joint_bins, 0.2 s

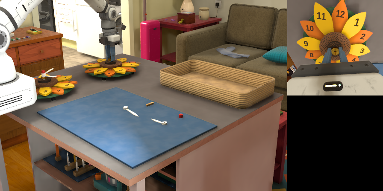R joints -8 56 74 -1 50 11, 715 93 80, 0 -1 -100, -4 -100 1, 24. Torso joints 546. Base. Camera -577 -1378 625, 67 65 -36, 69 -73 -2

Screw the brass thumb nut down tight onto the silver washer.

128 128 128 128 128 213 0 128 128 128 128
